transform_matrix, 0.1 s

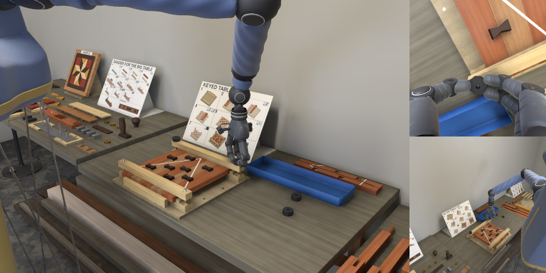R 507 -672 87, 0 1 -100, 82 57 0, 24, tips 0 -25 158, 15 20 161, -15 23 161. Base. Camera -776 -993 724, 88 31 -37, 32 -95 -2
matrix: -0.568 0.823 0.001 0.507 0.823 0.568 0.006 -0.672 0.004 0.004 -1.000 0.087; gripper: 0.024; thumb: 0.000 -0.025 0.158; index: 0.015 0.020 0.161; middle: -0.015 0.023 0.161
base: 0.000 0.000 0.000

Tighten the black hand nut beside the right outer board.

matrix: -0.261 0.965 -0.007 0.506 0.965 0.261 0.005 -0.672 0.007 -0.005 -1.000 0.087; gripper: 0.009; thumb: 0.000 -0.007 0.149; index: 0.015 0.004 0.152; middle: -0.015 0.004 0.152
